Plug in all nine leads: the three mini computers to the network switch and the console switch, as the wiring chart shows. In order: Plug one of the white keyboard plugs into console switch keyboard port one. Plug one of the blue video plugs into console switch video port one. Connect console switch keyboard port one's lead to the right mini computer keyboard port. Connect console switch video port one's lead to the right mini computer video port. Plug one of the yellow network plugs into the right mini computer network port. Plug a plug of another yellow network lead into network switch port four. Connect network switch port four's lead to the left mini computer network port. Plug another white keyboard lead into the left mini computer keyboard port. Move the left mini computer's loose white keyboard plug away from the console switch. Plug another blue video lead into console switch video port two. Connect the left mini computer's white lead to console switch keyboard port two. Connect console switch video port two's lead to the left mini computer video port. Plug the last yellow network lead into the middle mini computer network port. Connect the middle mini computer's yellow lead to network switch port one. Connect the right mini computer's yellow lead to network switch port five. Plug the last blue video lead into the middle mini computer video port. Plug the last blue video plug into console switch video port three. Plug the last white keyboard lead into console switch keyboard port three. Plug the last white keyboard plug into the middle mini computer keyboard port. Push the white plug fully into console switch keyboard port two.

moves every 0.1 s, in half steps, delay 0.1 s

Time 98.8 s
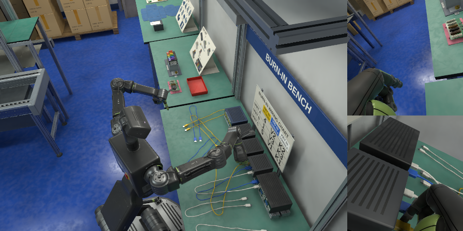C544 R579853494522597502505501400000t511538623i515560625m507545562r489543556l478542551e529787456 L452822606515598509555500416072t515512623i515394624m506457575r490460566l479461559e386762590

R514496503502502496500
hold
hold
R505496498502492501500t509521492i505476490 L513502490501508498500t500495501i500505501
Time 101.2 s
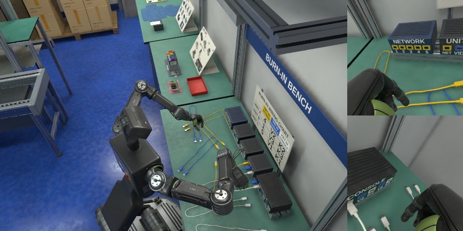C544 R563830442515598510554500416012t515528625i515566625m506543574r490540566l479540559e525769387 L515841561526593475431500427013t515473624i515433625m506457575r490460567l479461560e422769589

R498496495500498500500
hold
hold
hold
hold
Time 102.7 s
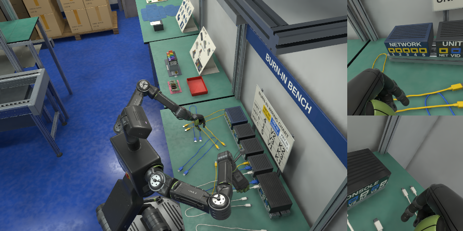C544 R564829436515598510551501414012t515528625i515566625m506543574r490541566l479540559e522770382 L523840559525593474427500431014t515474624i515433625m506457574r490460567l479461560e432769592

B539509444
B536508449
B527506461
B514503479
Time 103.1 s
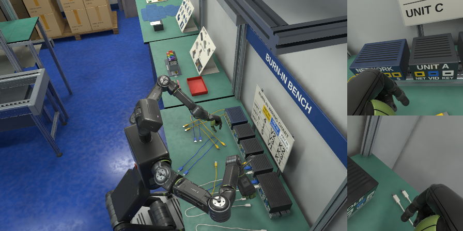C544 R571830427516599507538500407012t515528625i515566625m506543574r490541566l479540559e520770378 L549842554520593470418499443014t515474624i515433625m506457574r490460567l479461560e462768600

hold
hold
hold
hold
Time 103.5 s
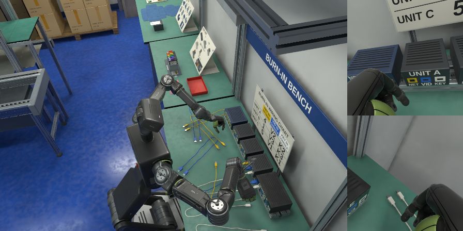C544 R569829424517598507537501407012t515528625i515566625m506543574r490541566l479540559e519770377 L548840552520593470417500444014t515474624i515433625m506457574r490460567l479461560e464768600

hold
R502500502
hold
hold
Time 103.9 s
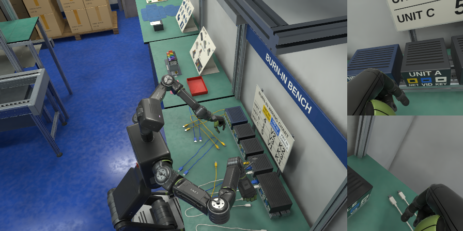C544 R571830425516598507537500407012t515528625i515566625m506543574r490541566l479540559e520770378 L550841553520593470417499444014t515474624i515433625m506457574r490460567l479461560e464769600

L494512499
L496530501
L496550501
L496556501
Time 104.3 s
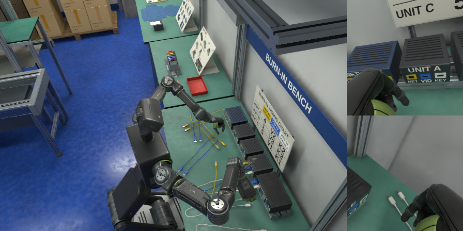C544 R570830425516598507537501407012t515528625i515566625m506543574r490541566l479540559e519770378 L549845553520593470417500444014t515474624i515433625m506457574r490460567l479461560e465771600

R498498502 L496546501
L498528502500500498500
L498512500
hold
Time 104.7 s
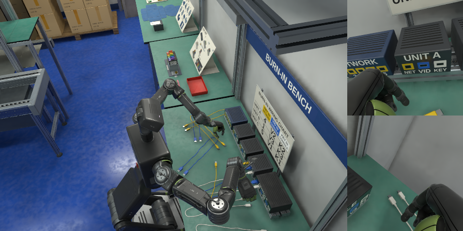C544 R570830425516598507537500407012t515528625i515566625m506543574r490541566l479540559e520770378 L549855553520593470417500444014t515474624i515433625m506457574r490460567l479461560e467778600

hold
L498498502
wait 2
L501506496t500503500i500496500
L504514489
L510526477502498500500
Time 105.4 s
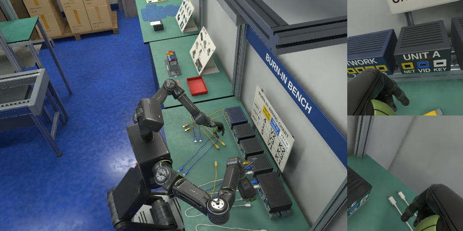C544 R570830425516598507537500407012t515528625i515566625m506543574r490541566l479540559e520770378 L549855553521593470417500444014t515474624i515433625m506457574r490460567l479461560e467778600

L513534472
L510534477e530520479
L504528489
L501516496500500500500
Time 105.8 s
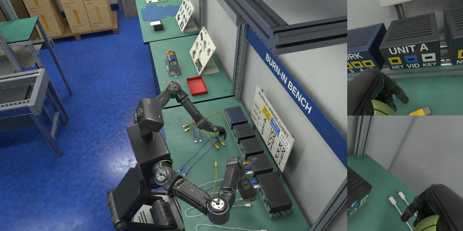C544 R570830425516598507537501407012t515528625i515566625m506543574r490541566l479540559e520770378 L552863547520594471418500443018t515477625i516430625m506457574r490460567l479461560e474783595

L498508500
hold
hold
hold
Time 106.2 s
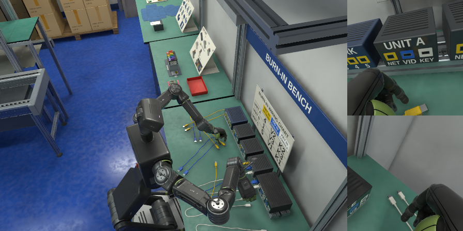C544 R570830425516598507537501407012t515528625i515566625m506543574r490541566l479540559e520770378 L552865547520594471418500443018t515477625i516430625m506457574r490460567l479461560e474784595

L498502502
L498504502
L498506502
L498506502
L498508500
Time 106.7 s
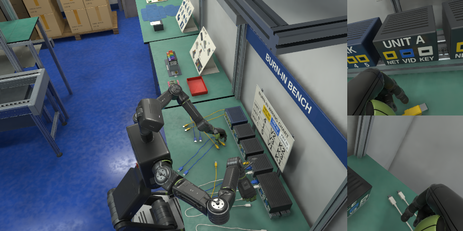C544 R570830425516598507537501407012t515528625i515566625m506543574r490541566l479540559e520770378 L552866547520594471418500443018t515477625i516430625m506457574r490460567l479461560e474785595

L498508500
L498508500
L496506501
L496506501
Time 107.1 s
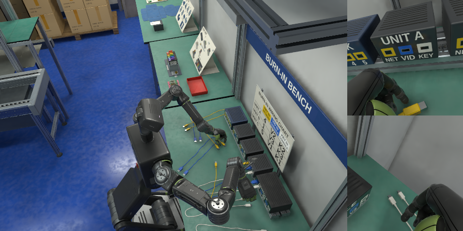C544 R570830425516598507537501407012t515528625i515566625m506543574r490541566l479540559e520770378 L552868547520594471418500443018t515477624i516430625m506457574r490460567l479461560e475787594

L498498502
hold
hold
hold
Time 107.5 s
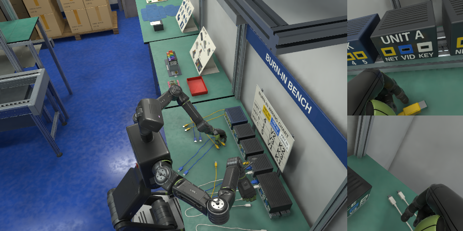C544 R570830425516598507537501407012t515528625i515566625m506543574r490541566l479540559e520770378 L552868547520594471418500443018t515477624i516430625m506457574r490460567l479461560e475787595

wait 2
L500498502500498500500t500494500i500505500
L501498504
Lt500494500i500505500
Lt500495500i500505500
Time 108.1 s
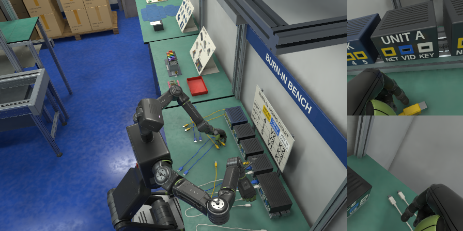C544 R570830425516598507537501407012t515528625i515566625m506543574r490541566l479540559e520770378 L552868547520594471418500442012t515472625i516433626m506457574r490460567l479461560e475787594

Lt500496500i500505500
Lt500496500i500505500
Lt499495500i500506500
Lt499495500i500506500
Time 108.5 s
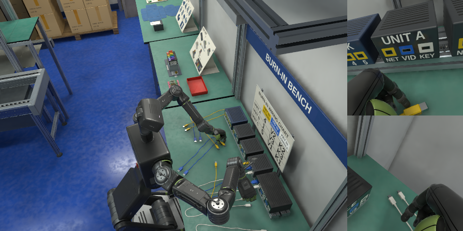C544 R570830425516598507537501407012t515528625i515566625m506543574r490541566l479540559e520770378 L552868547520594471418500442005t515468625i516438626m506457574r490460567l479461560e475787594

Lt500499500i500503500
L498500502t500494498i501506498r500500499l500500499
Lt501489496i502511496m500500497r500500497l501500497
Li502510496
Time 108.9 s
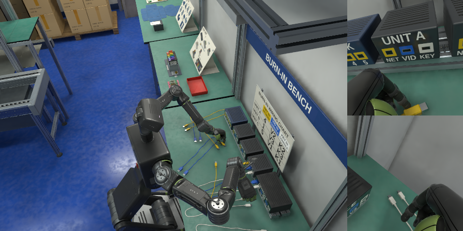C544 R570830425516598507537501407012t515528625i515566625m506543574r490541566l479540559e520770378 L552868547520594471418500442003t515467625i516441626m506457574r490460566l479461559e475787594

Lt500491497i501508497m500500497r500500497l501499497
Lt500493498i501505498m500500497r500500497l501500497
Lm500500497r500500497
Lm500500497r500500497l500500498
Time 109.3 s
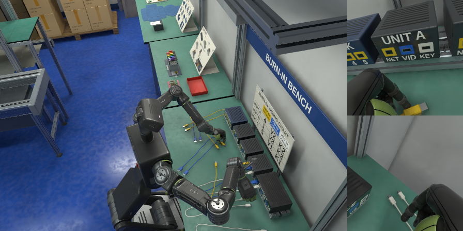C544 R570830425516598507537501407012t515528625i515566625m506543574r490541566l479540559e520770378 L552868548520594471418500442002t515466624i516441625m506456570r490460563l479461556e475787594

Lm500500497
hold
Lt501492498i501508498m500499498r500499498l500499499
L498492502t501490497i501510497m500499498
L498486502m500499497r500499498l500499498
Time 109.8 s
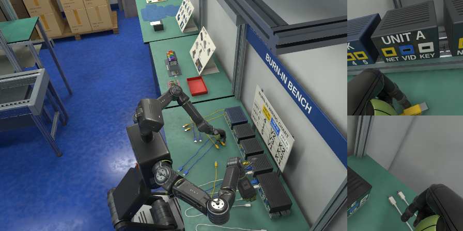C544 R570830425516598507537501407012t515528625i515566625m506543574r490541566l479540559e520770378 L552868548520594471418500442002t516466624i516441626m506456566r490460559l479460553e475786595

L498474500t501489497i502511497r500499498
L498462500
L498442500m500500499r499499499l500499499
L498428500i501511496r499499499
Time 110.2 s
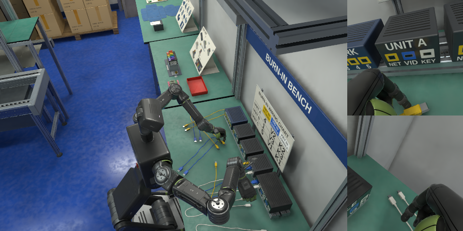C544 R570830425516598507537500407012t515528625i515566625m506543574r490541566l479540559e520770378 L552862548520594471418500442002t515466624i517441626m506455564r490459557l478459552e473781595

L498438502
L498462502
L498482500
L500492500
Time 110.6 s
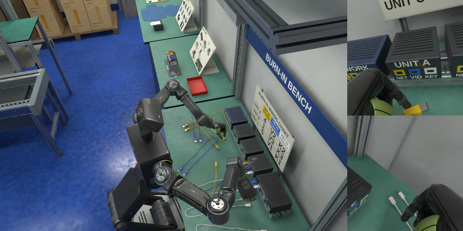C544 R570830425516598507537501407012t515528625i515566625m506543574r490541566l479540559e520770378 L552852548520594472418500442002t515466624i516442626m506455563r490458556l478458551e472776596

hold
hold
hold
hold
L497498504500498500500
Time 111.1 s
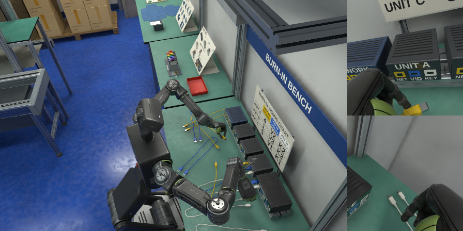C544 R570830425516598507537500407012t515528625i515566625m506543574r490541566l479540559e520770378 L552851547520594471418500442002t515466624i516442626m506455563r490458556l478458551e472776596

L496498510500490500500t502488496i502511496r500499499
L493496519500478498500e500496500
L490494535500462498500i502512496e502498498
L487492551500446498500t501488496e505500497
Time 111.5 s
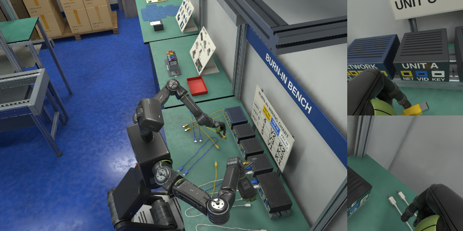C544 R570830425516598507537501407012t515528625i515566625m506543574r490541566l479540559e520770378 L552850552525594475429501430002t516465624i516441626m506455563r490457556l478458551e472776596

L486492558500434498500t501487496i502513495e512504492
L485492560500432498500t501484495i502516494e517502487
L485492560502430498500t502482493i503519492
L487492561502430500500t502479492i503521491
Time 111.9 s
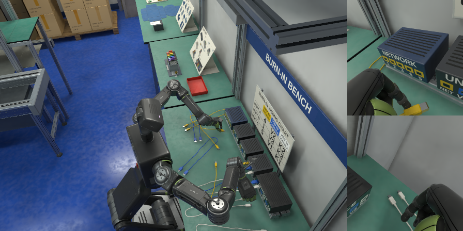C544 R570830425516598507537500407012t515528625i515566625m506543574r490541566l479540559e520771378 L550849566535593491472501404002t516465624i516442625m506455563r490457556l478458551e474776594

L490492559502430500500t502476491i504523490
L495496554502436498500t503474489i505525488
L509508540502458500500
L524518525500480500500t502478491i503522490
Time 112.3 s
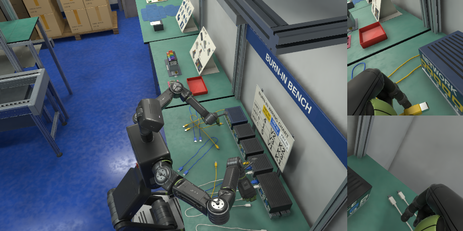C544 R570830425516598507537500407012t515528625i515566625m506543574r490541566l479540559e520771378 L550849577536593508516502401001t516465624i516442625m506455563r490457556l478458551e479779590

L524518514t501486495i502515494m500500499
L515510507t501488496i501513495
L506504503t501489497i501512496
L500500500t501488496
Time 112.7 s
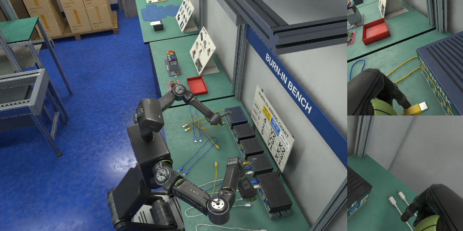C544 R570830425516598507537501407012t515528625i515566625m506543574r490541566l479540559e520771378 L554852579535593509519502402002t516465624i516442625m506455562r490457556l478458551e482781588

hold
hold
hold
L504500503500498500500
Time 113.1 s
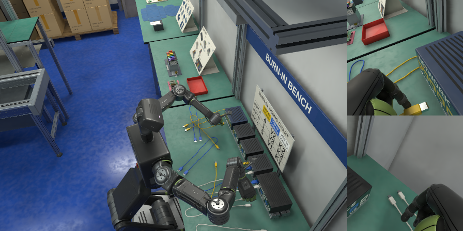C544 R570830425516598507537501407012t515528625i515566625m506543574r490541566l479540559e519771378 L554852579535593509519502402002t516465624i516441626m506455562r490457556l478458551e482781587

L511500506500496500500
L517500507502494498500
L521500508502494498500
L517500505
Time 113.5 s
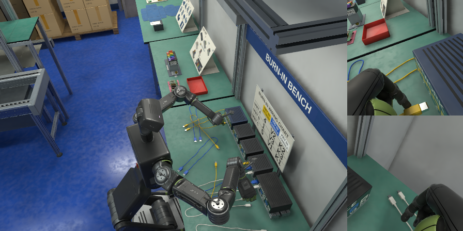C544 R570830425516598507537501407012t515528625i515566625m506543574r490541566l479540559e520771378 L557853580535593511522503402002t516465624i516441626m506455562r490457556l478458551e484782586

L511498504
L508498503
L506498503
L504498503
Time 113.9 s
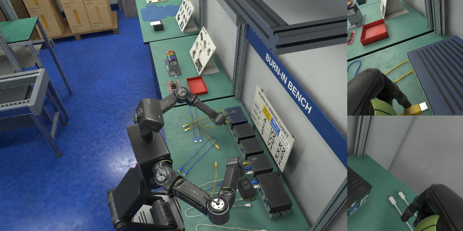C544 R570830425516598507537500407012t515528625i515566625m506543574r490541566l479540559e520771378 L561853581535593511523503403002t516465624i516441626m506455562r490457556l478458551e486783583

L502498502
hold
Lt503487496i502514495
Lt503485495i502516494m500500501
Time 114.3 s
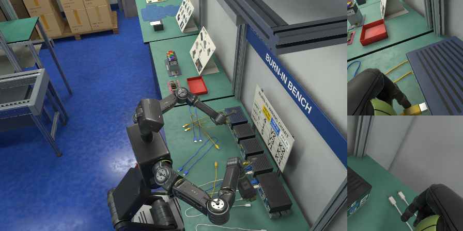C544 R570830425516598507537501407012t515528625i515566625m506543574r490541566l479540559e520771378 L561853581535593511523503403002t515465624i516441626m506455562r490457556l478458551e486783583

Lt503482494i503519493
Lt504477491i504524490
Lt505471487i506529485
L500498502500498498500t505469486i506531484
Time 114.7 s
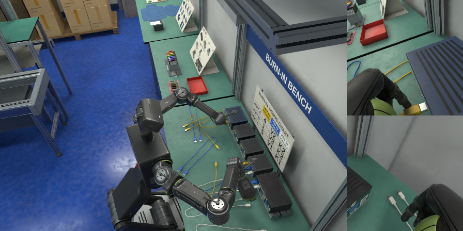C544 R570830425516598507537501407012t515528625i515566625m506543574r490541566l479540559e520771378 L561853581535593511523503403001t516465624i517442626m506455563r490457556l478458551e486783583

L504498501
L506498501500496498500t505472487i506527486
L510498502500494498500t505469485i506530484
L512500500500494498500
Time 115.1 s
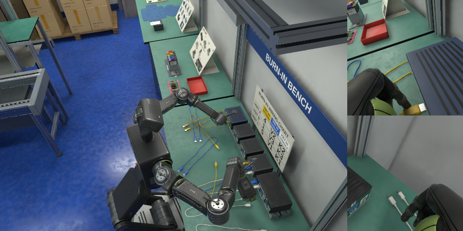C544 R570830425516598507537501407012t515528625i515566625m506543574r490541566l479540559e520771378 L562853581536593512526503403001t515464624i516442625m506455563r490457556l478458551e487784581

L512500500500494498500
L512498500499496496500t507471487
L514498500499496496500
L514498500501496496500
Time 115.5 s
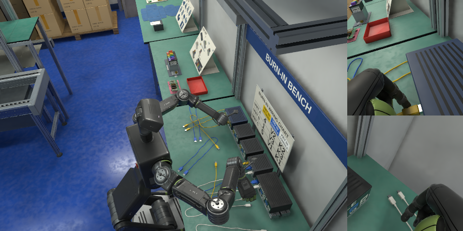C544 R570830425516598507537500407012t515528625i515566625m506543574r490541566l479540559e520771378 L563853581536592514530503405000t512463623i516441626m506455563r490457556l478458551e489785579

L514498500501496496500
L513500498500496498500
hold
L508498499
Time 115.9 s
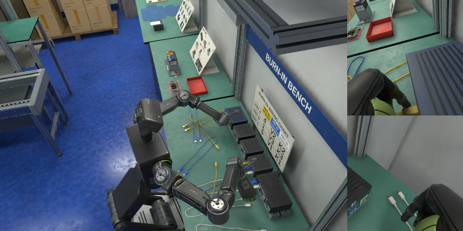C544 R570830425516598507537500407012t515528625i515566625m506543574r490541566l479540559e520771378 L564853581536592516533503406000t512463623i516441626m506455563r490457556l478458551e490786578

Lt510472487
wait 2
L506498501498508500500t505485495i503517494
L503498505498514502500t499500500i500501500
L499498504500516502500t500502500i500498500
